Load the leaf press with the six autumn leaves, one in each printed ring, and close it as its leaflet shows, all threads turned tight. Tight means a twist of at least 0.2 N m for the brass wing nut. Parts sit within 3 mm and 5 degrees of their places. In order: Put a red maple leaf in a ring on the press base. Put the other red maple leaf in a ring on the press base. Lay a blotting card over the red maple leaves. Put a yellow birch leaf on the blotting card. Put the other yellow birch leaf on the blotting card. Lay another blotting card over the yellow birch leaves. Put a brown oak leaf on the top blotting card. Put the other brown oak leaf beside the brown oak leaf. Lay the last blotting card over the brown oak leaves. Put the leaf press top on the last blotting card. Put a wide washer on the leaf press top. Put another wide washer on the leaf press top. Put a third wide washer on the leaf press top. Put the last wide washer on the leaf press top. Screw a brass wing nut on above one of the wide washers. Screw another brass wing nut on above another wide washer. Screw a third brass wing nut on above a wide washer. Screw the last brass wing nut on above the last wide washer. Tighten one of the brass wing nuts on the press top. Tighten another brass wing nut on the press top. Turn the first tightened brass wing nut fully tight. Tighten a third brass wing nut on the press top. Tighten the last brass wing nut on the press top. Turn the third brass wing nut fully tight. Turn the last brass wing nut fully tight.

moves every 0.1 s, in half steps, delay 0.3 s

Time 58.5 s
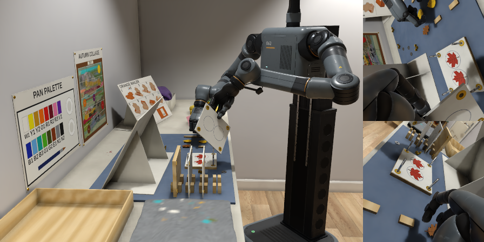C515 R522625657500600500461500408029t517515608i527577609m506544575r487540567e575568759 L537583583456562435555462426000t517461624i524447626m506447624r487449621e643553549

L501524523466536503500
R500500500 L501522523464536504500
L501522523464536504500
L503522521464536504500
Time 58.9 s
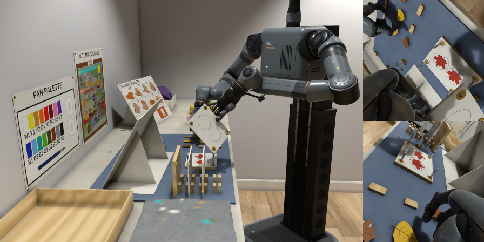C515 R523627662500600500459500409029t517515608i527577609m506544575r487540567e576567761 L536588589437544436536443426000t517461624i524447626m506447624r487449621e643553549

L501524517466536503500
L502526512464536501500
L501528504463538503500
L503530500464538504500
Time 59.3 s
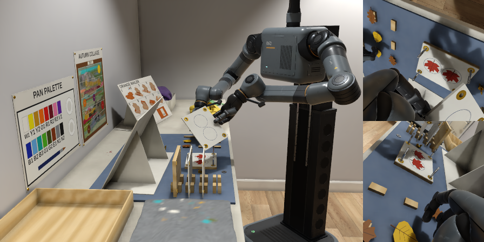C515 R523627662500600500460500409029t517515608i527577609m506544575r487540567e576567761 L536592594420525446520425436000t517461624i524447626m506447624r487449621e643552548

L502530496464536504500
L503530495466536503500
L502530496466536503500
L500532494464536504500t506465482r500505497
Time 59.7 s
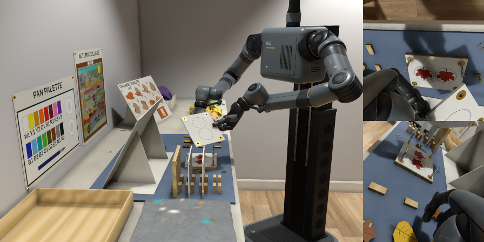C515 R523627662500600500460500409029t517515608i527577609m506544575r487540567e576567761 L536598595407511465506411455000t517461624i524447626m506447625r487449621e644550547

L500532494464534504500
L502536496466530503500
L500542497472518501500
L500544500479506500500
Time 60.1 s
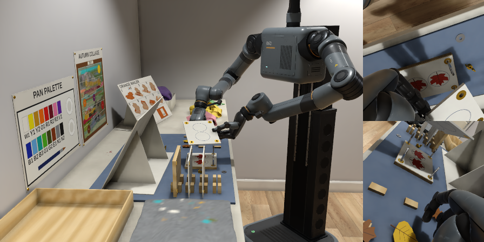C515 R523627662500600500460500409029t517515608i527577609m506544575r487540567e576567761 L536603595401503486501403477000t517461624i524447626m506447625r487449621e645548546

L501530502
L501510502497500500500r500504498
hold
hold
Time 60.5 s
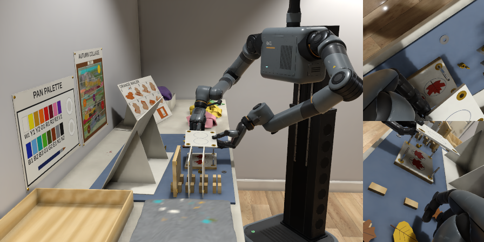C515 R523627662500600500459500409029t517515608i527577609m506544575r487540567e576567761 L536613595400500501500400499000t517461624i524447626m506447625r487449620e643551548

L500474500510498499500
L500450500521496500500
L498450501530484498500
L501462504534472497500
